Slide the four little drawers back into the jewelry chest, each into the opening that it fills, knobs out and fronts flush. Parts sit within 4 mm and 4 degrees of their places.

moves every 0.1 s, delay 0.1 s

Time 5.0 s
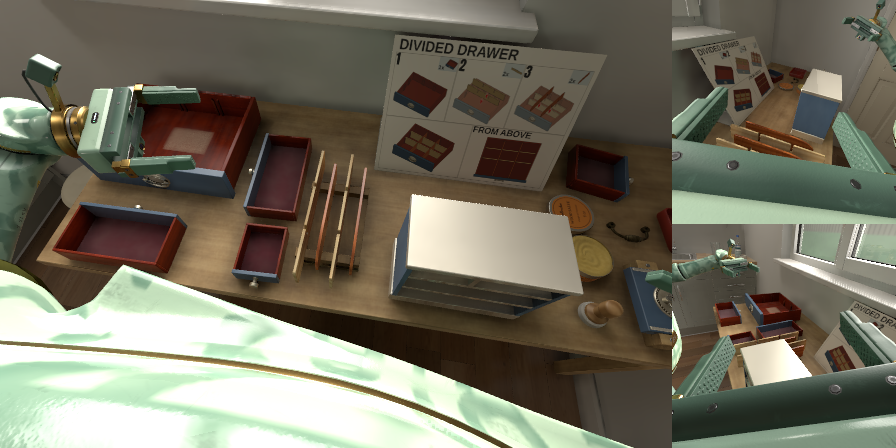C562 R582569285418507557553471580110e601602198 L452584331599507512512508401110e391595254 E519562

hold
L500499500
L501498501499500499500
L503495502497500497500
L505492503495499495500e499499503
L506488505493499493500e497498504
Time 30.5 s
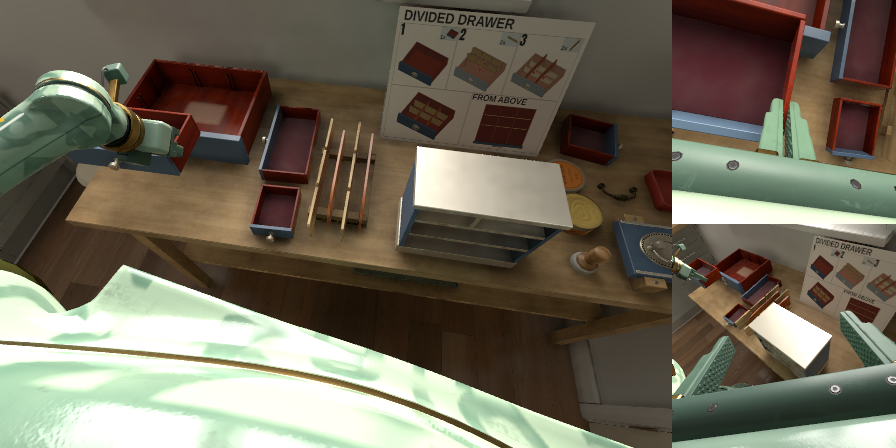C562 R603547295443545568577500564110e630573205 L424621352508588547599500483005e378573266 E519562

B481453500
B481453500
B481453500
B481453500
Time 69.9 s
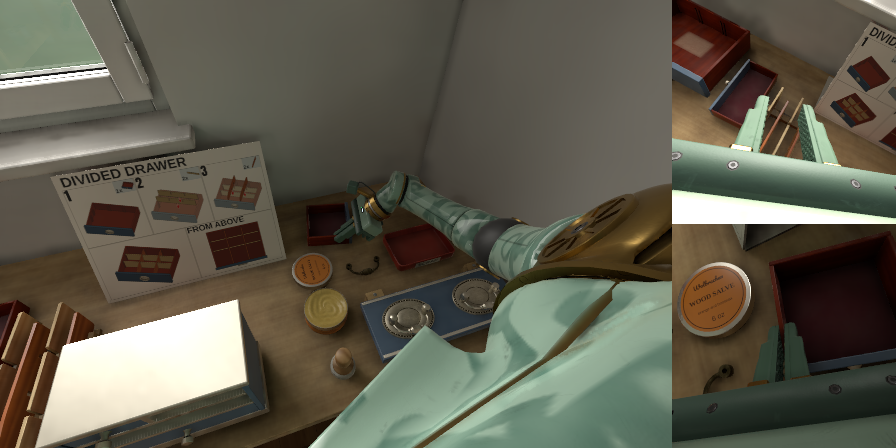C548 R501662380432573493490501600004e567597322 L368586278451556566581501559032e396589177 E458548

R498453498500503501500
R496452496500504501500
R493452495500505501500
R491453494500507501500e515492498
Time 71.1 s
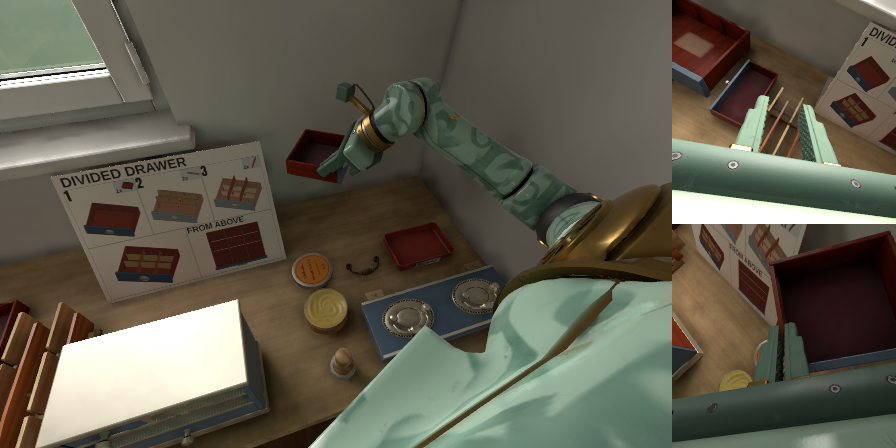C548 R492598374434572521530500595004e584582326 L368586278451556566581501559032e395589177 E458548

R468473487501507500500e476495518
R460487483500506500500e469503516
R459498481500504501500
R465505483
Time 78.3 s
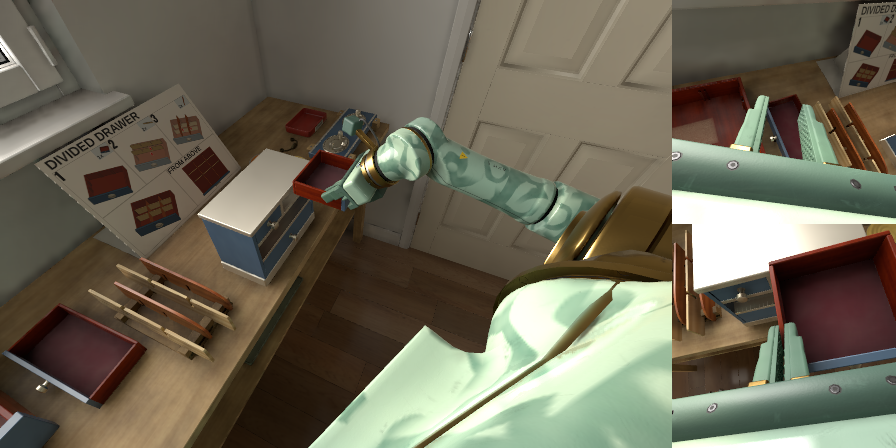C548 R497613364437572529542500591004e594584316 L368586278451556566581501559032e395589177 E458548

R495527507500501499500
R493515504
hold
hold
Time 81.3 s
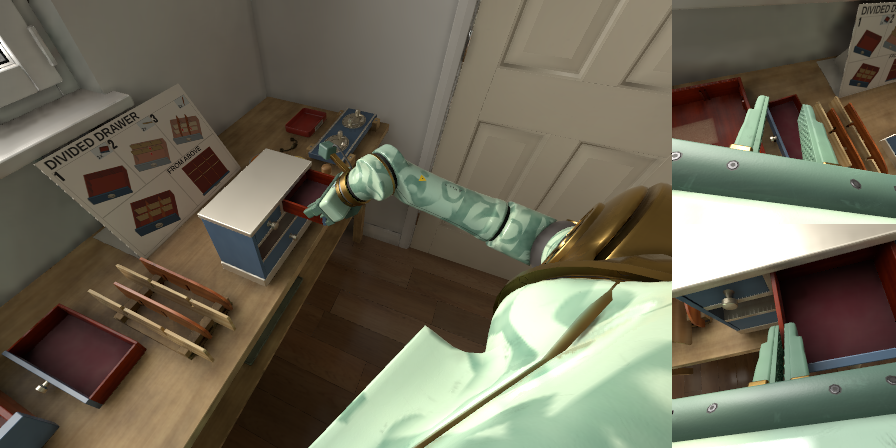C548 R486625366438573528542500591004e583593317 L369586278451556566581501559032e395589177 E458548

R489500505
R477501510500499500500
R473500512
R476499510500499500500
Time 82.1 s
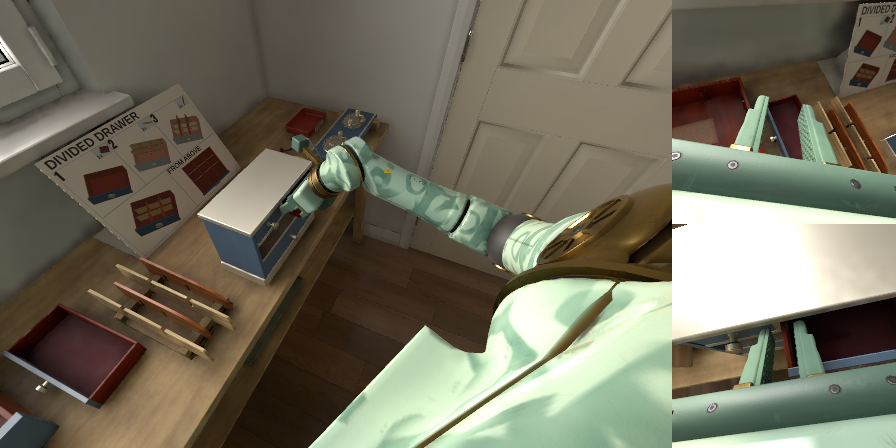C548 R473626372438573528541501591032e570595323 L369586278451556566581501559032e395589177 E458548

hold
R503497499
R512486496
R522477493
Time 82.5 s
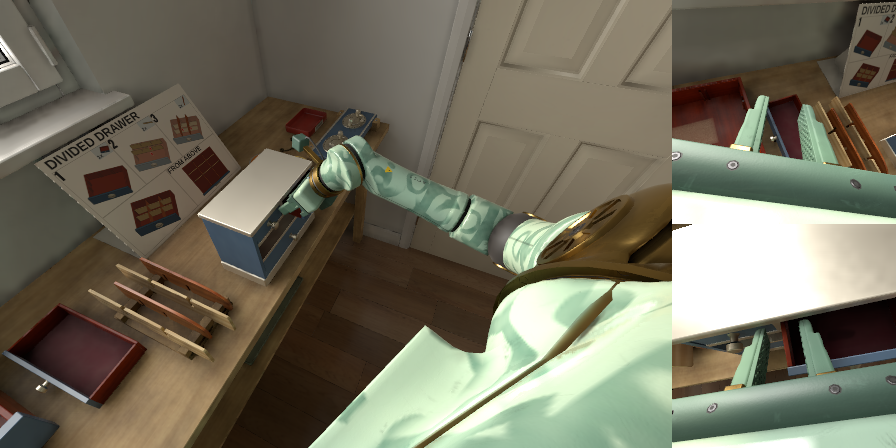C548 R474624372438573527541501591032e571595323 L369586278451556566581501559032e396589177 E458548

R531484500
R536497511500500501500e528489492
R537506516e525492489
R534512516e520494490
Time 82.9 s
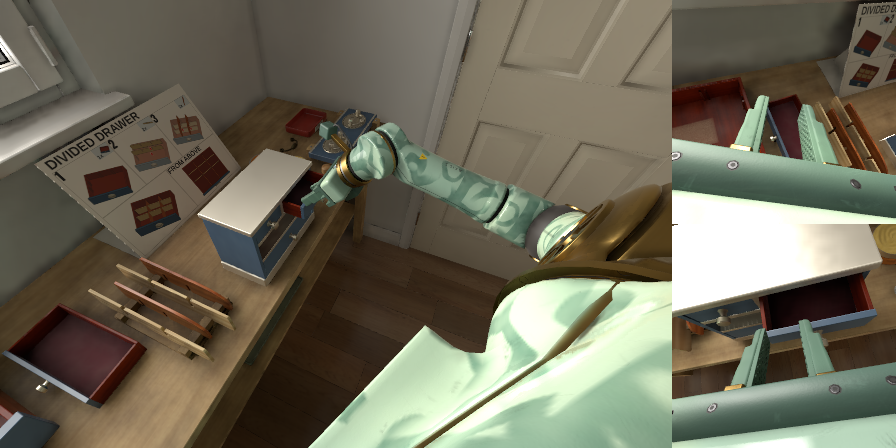C548 R488620374437573528541501591032e582590322 L368586278451556566581501559032e395589177 E458548

R521522512e508502491
R507529507
R499522503
R497513502
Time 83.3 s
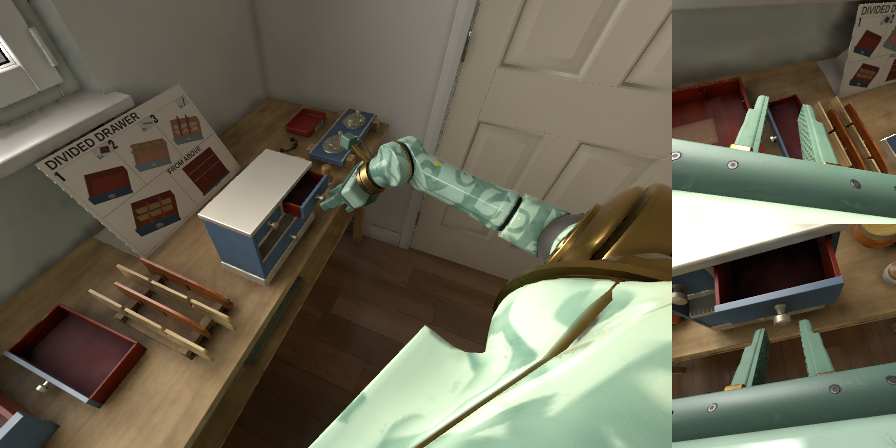C548 R495630378437573527541501591032e586590318 L368586278451556566581501559032e396589177 E458548

R495504503
R491497504
R488494504
R486493506
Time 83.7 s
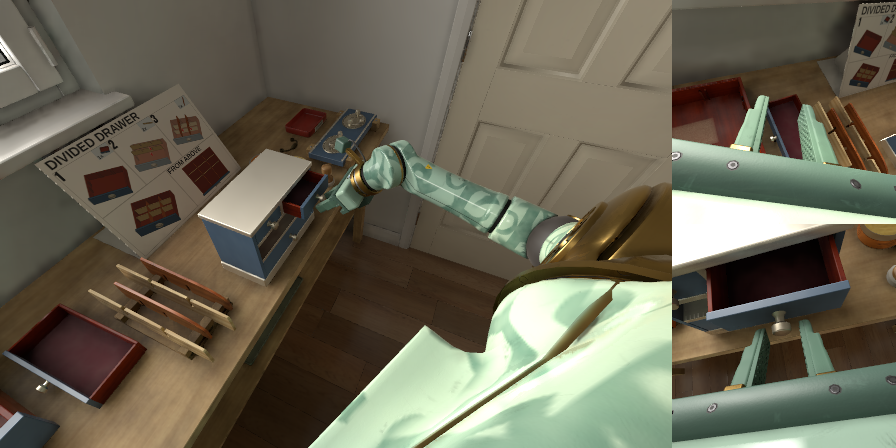C548 R492631380437573528541501591032e583592319 L368586278451556566581501559032e396589177 E458548

R483494507500499500500
R479494509
R478496509
R479498509
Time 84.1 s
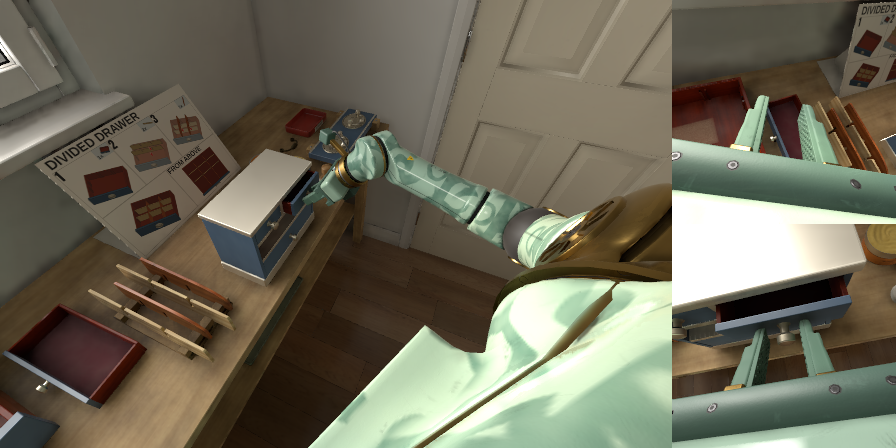C548 R484629384437573527540501592032e576592323 L368586278451556566581501559032e396589177 E458548

R485499507
R492499504
R497499501
hold
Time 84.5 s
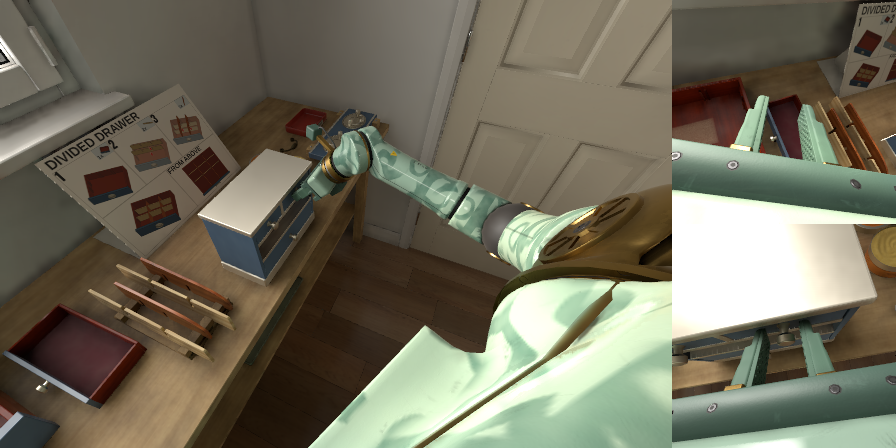C548 R478628386437573527540501592032e568593326 L368586278451556566581501559032e395589177 E458548

hold
hold
R511494495
R525489490
R536485488501499501500e536491488
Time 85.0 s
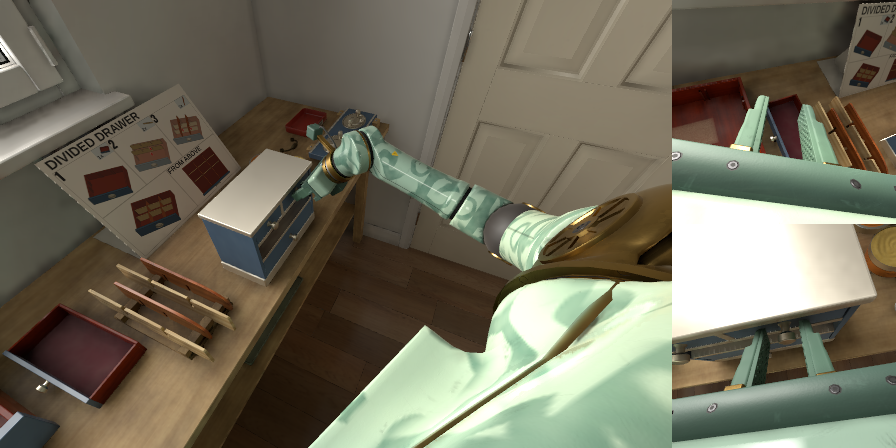C548 R480627385437573527540501591032e571592325 L369586278451556566581501559032e396589177 E458548

R539484491501498502500
R534487500501497504500
R525491508501496505500
R514495507501497503500
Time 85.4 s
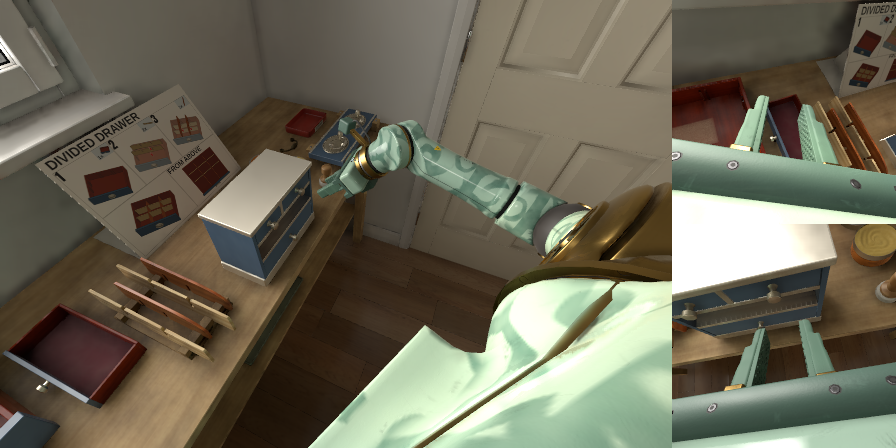C548 R497621383433569526537501593032e587587320 L368586278451556566581501559032e395589177 E458548

hold
hold
hold
B501498500
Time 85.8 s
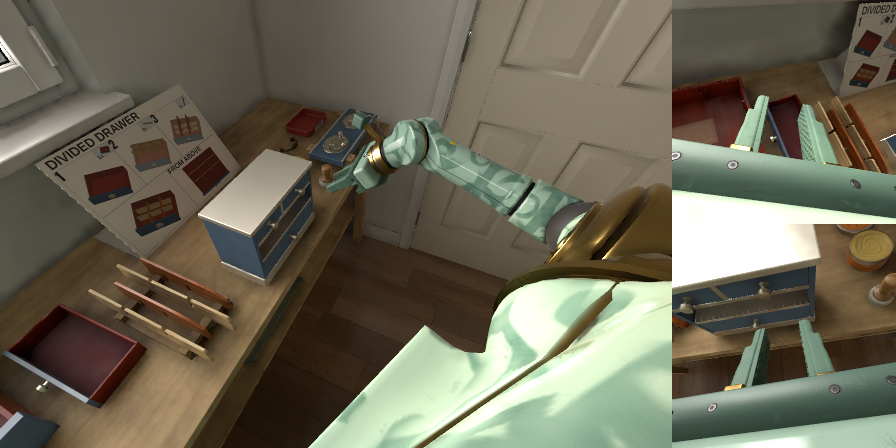C548 R499620384431568526536501593032e588586320 L368586278451556566581501559032e396589177 E458548

B504490500
B508480500
B513470500
B517461500
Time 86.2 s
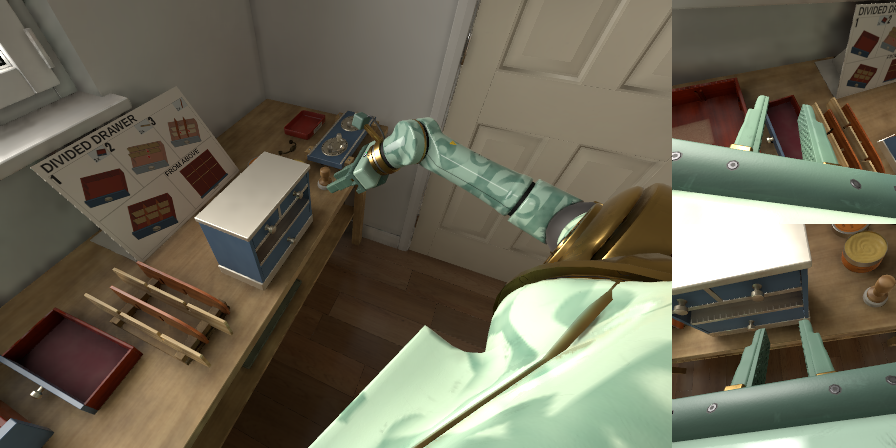C548 R499620385432568526536500593032e588586321 L369586278451556567581501559032e396589178 E458548

B520453500
B523448500
B524444500
B525441500
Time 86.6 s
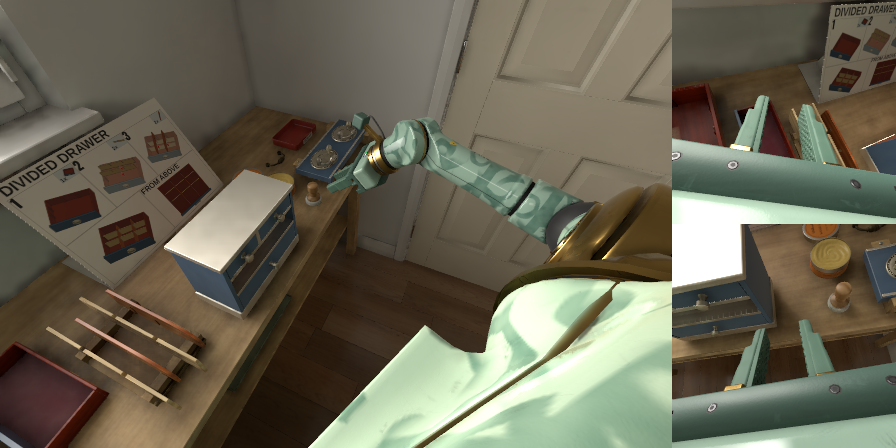C548 R499620384432568526536501593032e588586320 L368586278451556566581501559032e396589178 E458548

B525441500
B524444500
B523448500
B520454500
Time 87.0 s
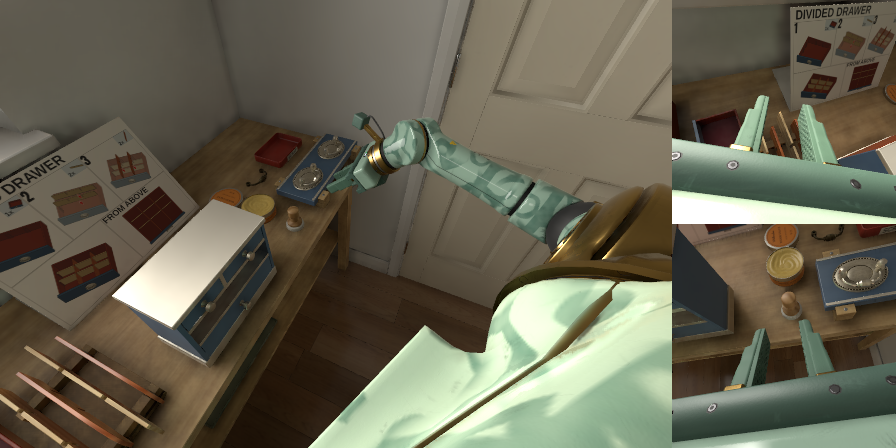C549 R499620384431568525536501593032e589586322 L368586278451556566581501559032e396589180 E458548

B517461500
B513470500
B508480500
B504490500
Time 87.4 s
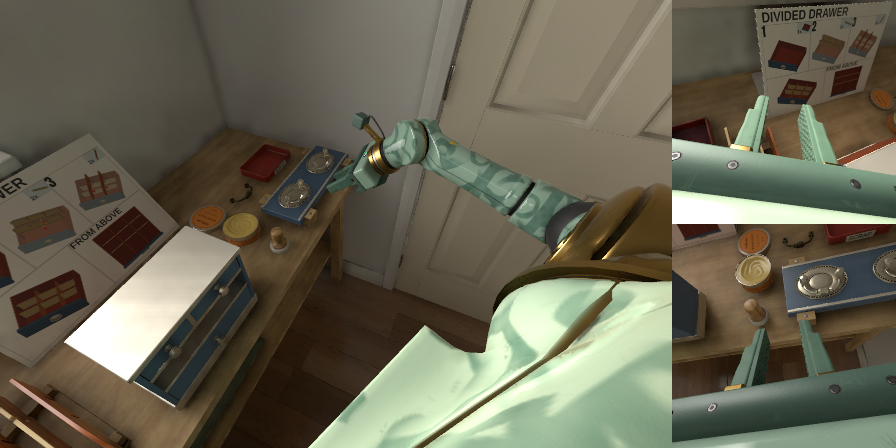C549 R499620384431568525536501593032e588586319 L368586277451556566581501559032e395589176 E458548

hold
hold
hold
hold
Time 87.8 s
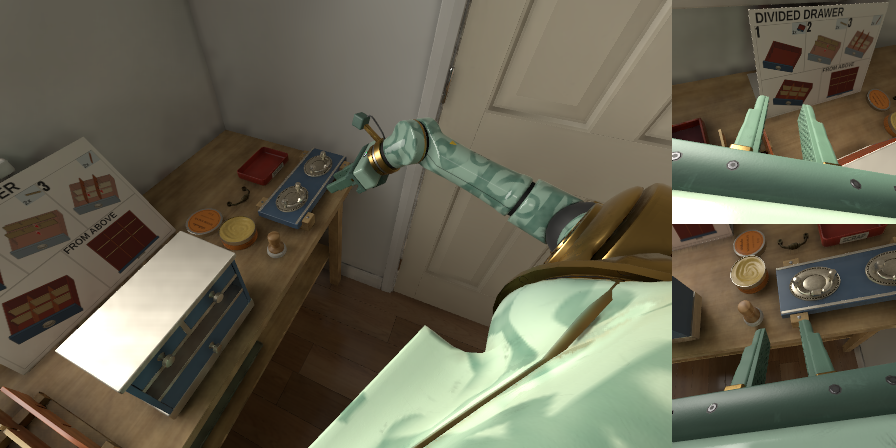C548 R499620384431568526536501593032e588586320 L368586278451556566581501559032e396589178 E458548

hold
hold
hold
E510500
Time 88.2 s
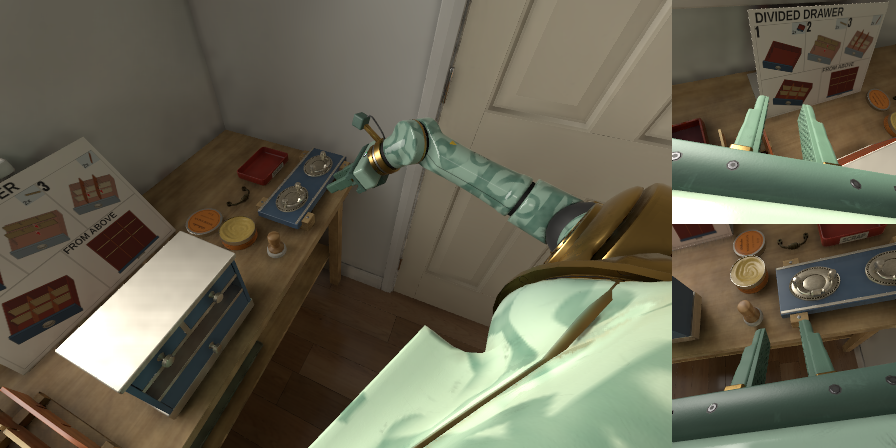C548 R499620384431568526536501593032e588586320 L368586278451556566581501559032e396589177 E458548

E532500
E561500
E591500
E618500
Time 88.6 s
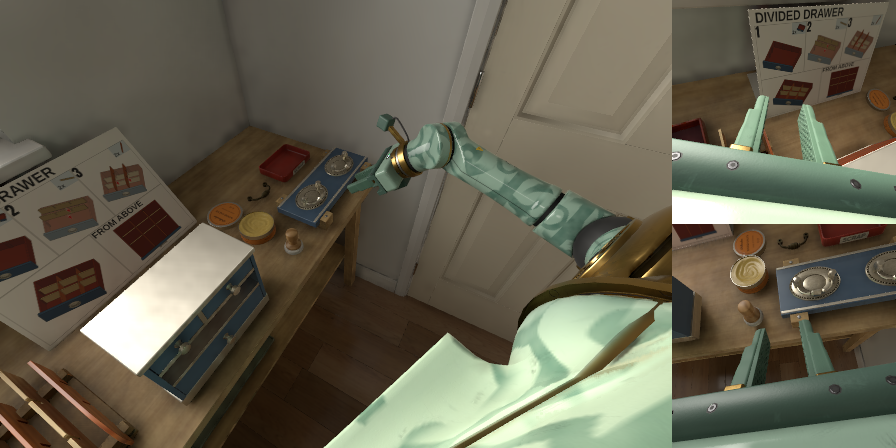C548 R517620383435568533546501589032e598586309 L375586293459556572587501549032e390589190 E465548

E639500
E653500
E658500
E654500
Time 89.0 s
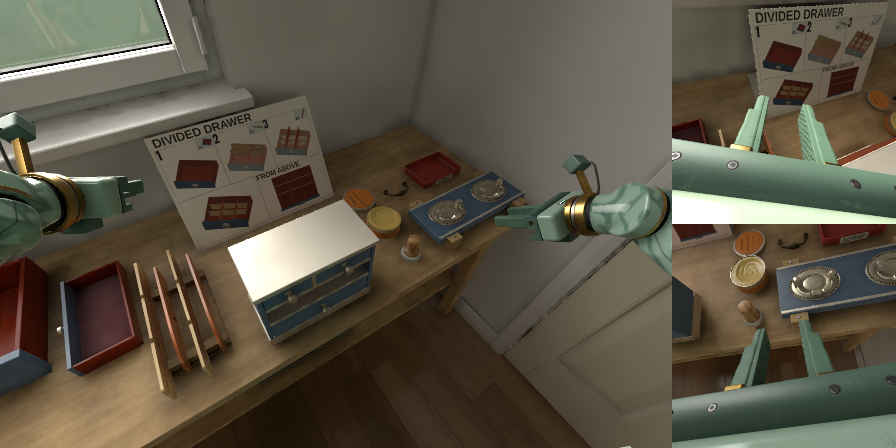C548 R607620342469568566591501542032e626586234 L439586357511556582599501486032e388589266 E502548

E643500
E623500
E597500
E565500
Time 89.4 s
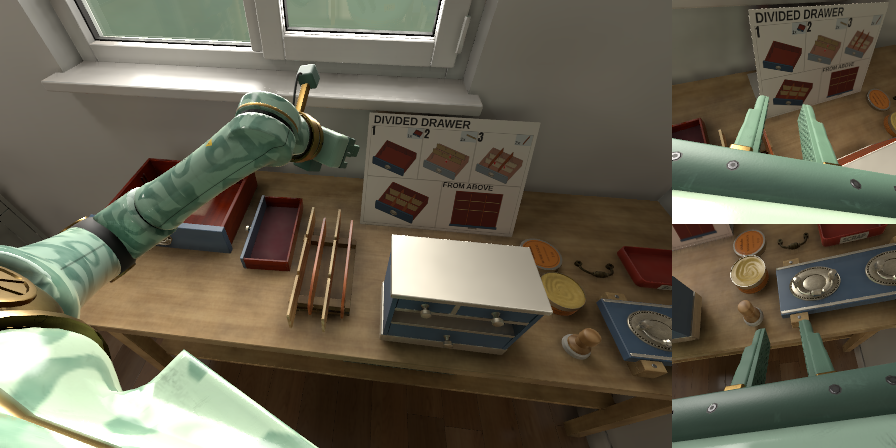C548 R652620261513568572598501482032e605586161 L523586370556556560573501431032e429589325 E537548

hold
hold
hold
hold
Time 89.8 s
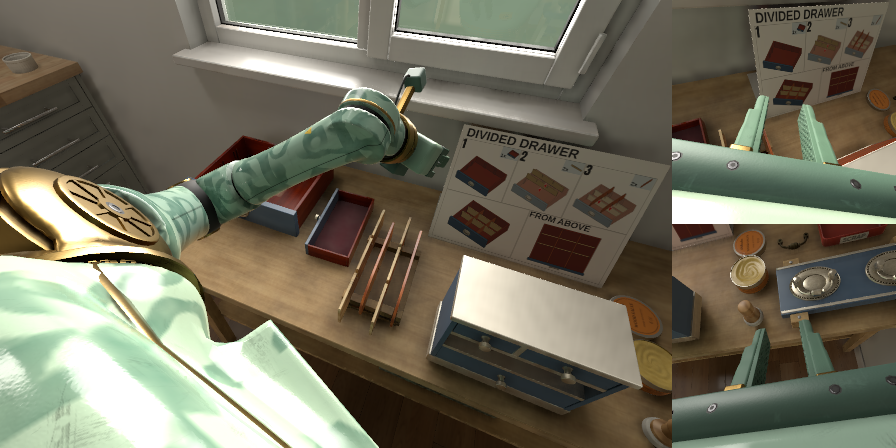C548 R655620235525568569594501466032e592586145 L546586364566556550560501420032e446589335 E547548

hold
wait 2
L494505500495498500500
L489511501490495500500
L485514502486493500500
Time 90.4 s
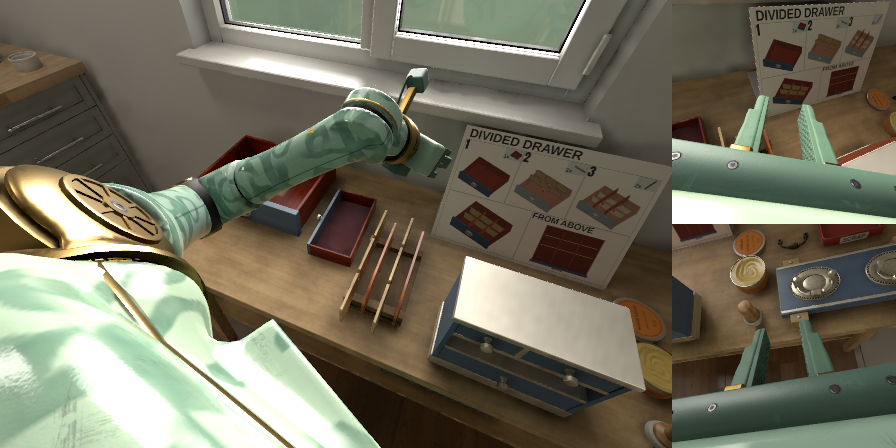C548 R655620235525568569594501465032e592586145 L545587364565558549561498421032e446589335 E547548

L483516502484493501500
L483517502484492501500
L483517502484491500500
L483517502484491500500
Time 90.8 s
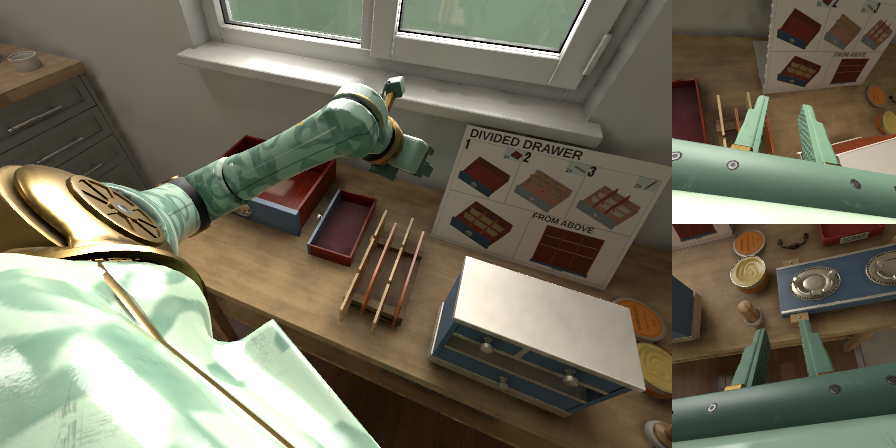C548 R655620235525568569594501466032e592586145 L539594365560569542569482430032e441588335 E547548

L483516502484491501500
L483516501485490501500e492499498
L483516501485490501500
L484516502485490501500
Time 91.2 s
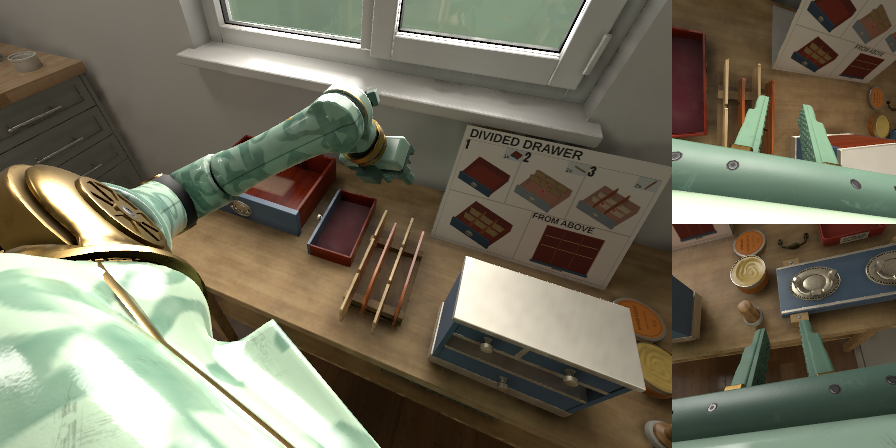C548 R655620235525568569594501466032e592586145 L531602366554578532579467448032e436587334 E547548

L483516502485489501500
L484516501486489500500
L484515501486488500500
L484515501486488501500
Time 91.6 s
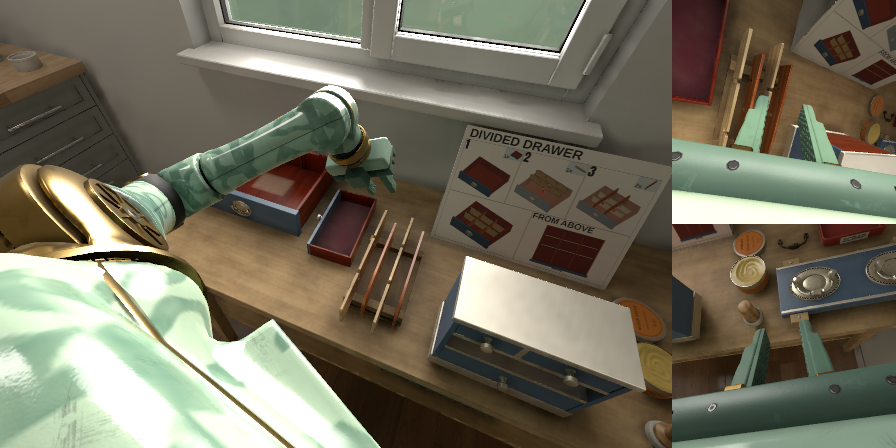C548 R655620235525568569594501466032e592586145 L524609366549585522586458470032e432585333 E547548

L484515502486488501500
L484515502487488501500
L484515501487488501500e493500496
L484514502487487501500
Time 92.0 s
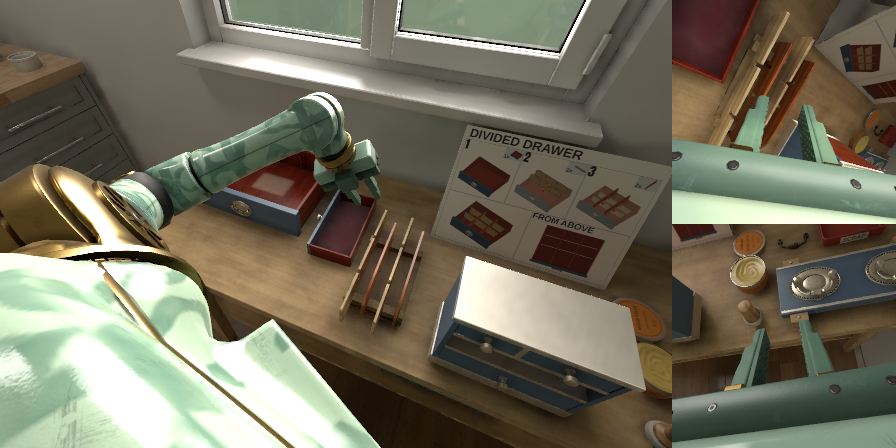C548 R655620235525568569594501466032e592586145 L517616367545589512590456496032e428584333 E547548

L484515502488487501500
L484515502488487501500
L484514501488487501500
L485514501488487501500
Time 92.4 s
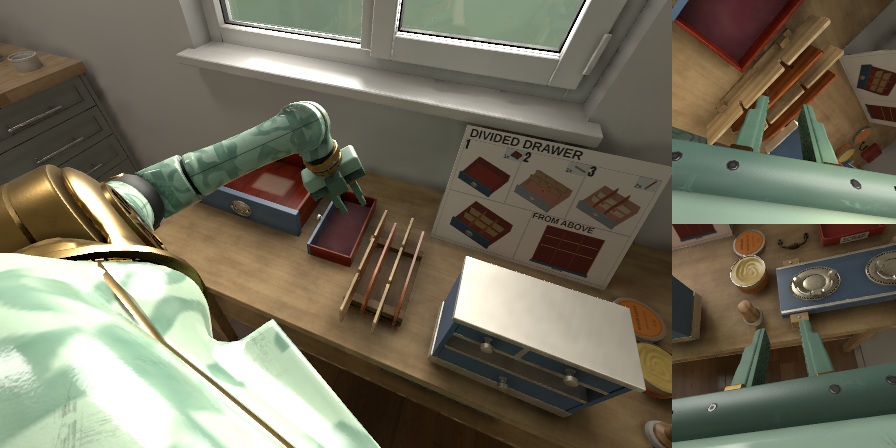C548 R655620235525568569594501466032e592586145 L510623368542591503588458523032e425583331 E547548

L485514502488486501500
L485514502489486501500
L485514502489486501500
L484514502489486501500
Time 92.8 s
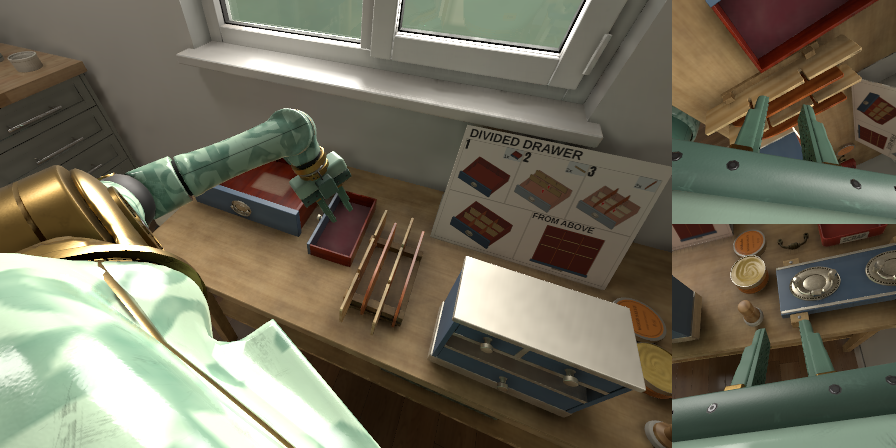C548 R655620235525568569594501466032e592586145 L503629369541591495581466548032e422582330 E547548

L485514502490486501500e496502495
L485514502490485501500e497503495
L485514502489485501500e496502496
L485514502490485501500
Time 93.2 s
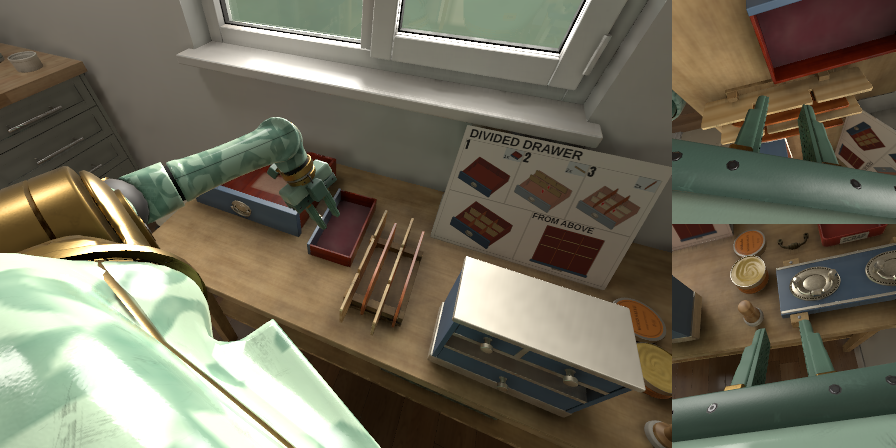C548 R655620235525568569594501466032e592586145 L497636370541590489568477570032e420583328 E547548

L485514502490485502500
L485513503490485502500
L486513503491485501500
L488511502492487501500
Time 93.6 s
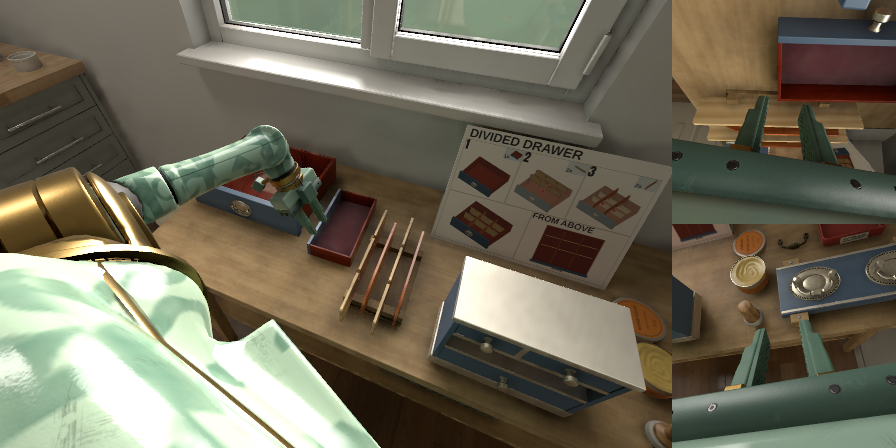C548 R655620235525568569594501466032e592586145 L490642371542589485550491586032e418583327 E547548

L491509501494491501500
L495505500497495500500
hold
hold
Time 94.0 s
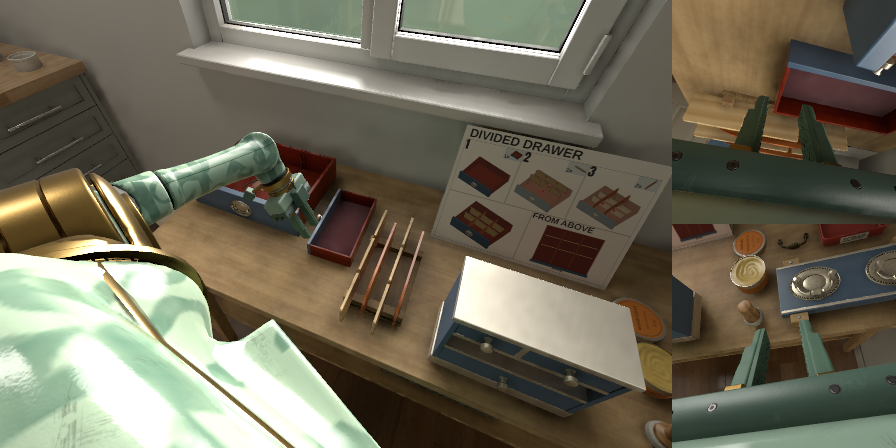C548 R655620235525568569594501466032e592586145 L486646371544588483536500593032e417584325 E547548

hold
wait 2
L501499499
hold
hold
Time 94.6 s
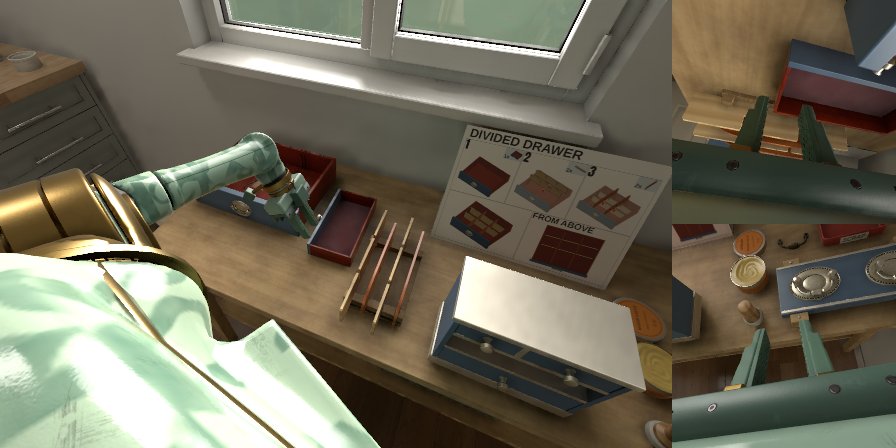C548 R655620235525568569594501465032e592586145 L486646371544588483536500593032e417584325 E547548

hold
L501511499
L503522498500501500500
L505528497
L505529497500501501500
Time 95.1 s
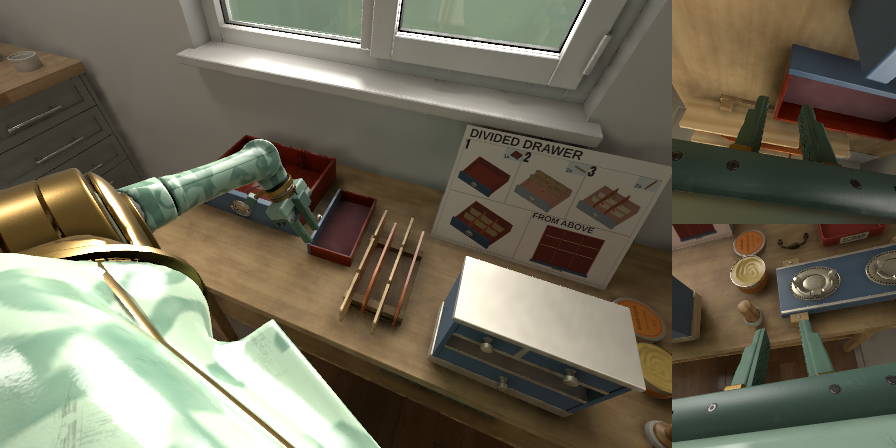C548 R655620235525568569594501465032e592586145 L488652371544588482537500593032e421588324 E547548

L505524497
L504518498
L502513499
L501510498
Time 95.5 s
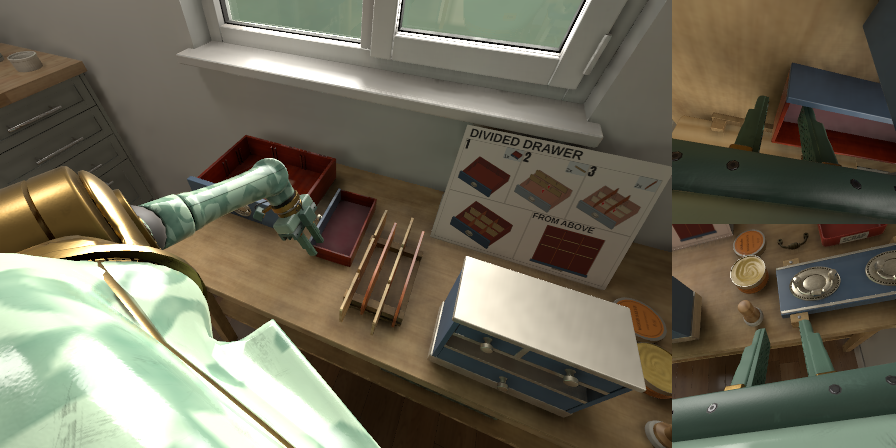C548 R655620235525568569594501465032e592586145 L489662370543588482538500592032e425592323 E547548

L501505499
hold
hold
L501500500500500500468
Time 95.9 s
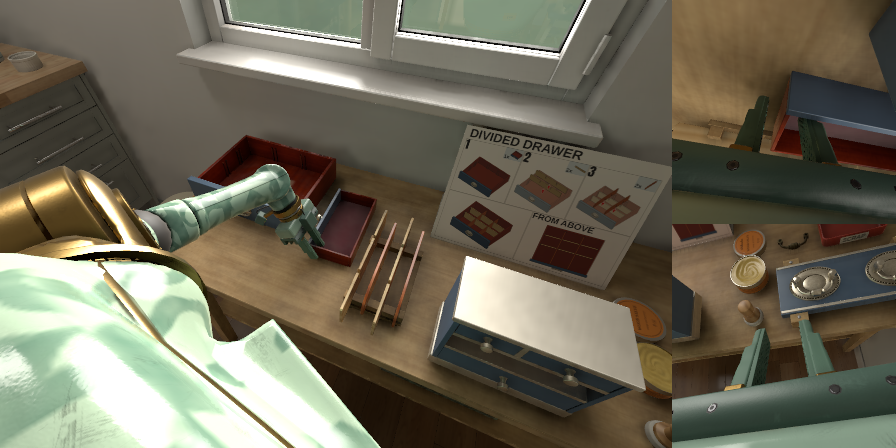C548 R655620235525568569594501466032e592586145 L490664370543588482538500593032e426594323 E547548

hold
hold
hold
hold
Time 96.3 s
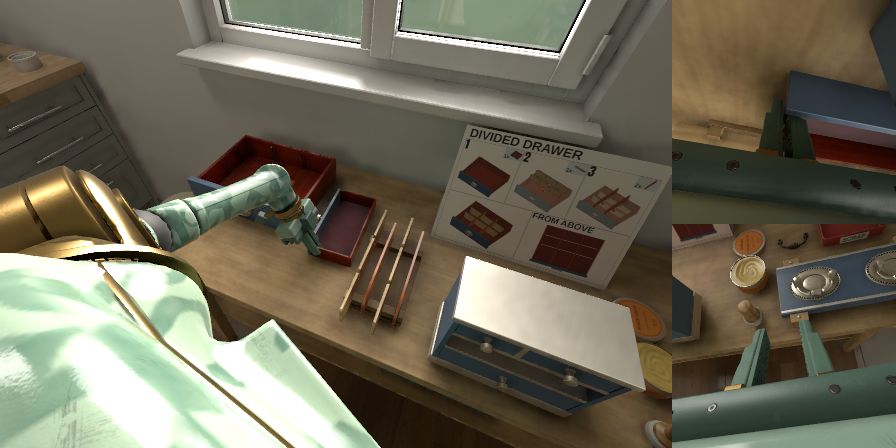C548 R655620235525568569594501465032e592586145 L490664370543589482538500593004e426594323 E547548

hold
L501485500500499499500
L503469499500497499500
L507457498500494499500e482483503
L512452496500491499500e483482503
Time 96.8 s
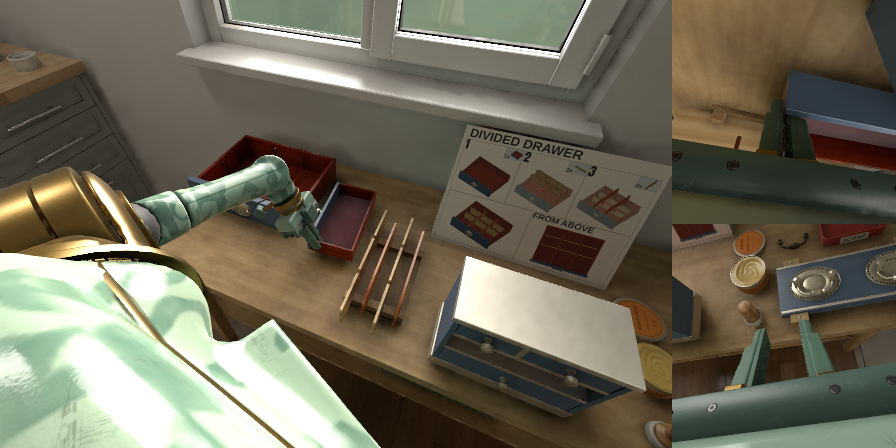C548 R655620235525568569594501466032e592586145 L491653369544589485533500595004e421589324 E547548

L518454494500487499500
L521459493500484499500
L522465492500483499500
L522469492500483498500
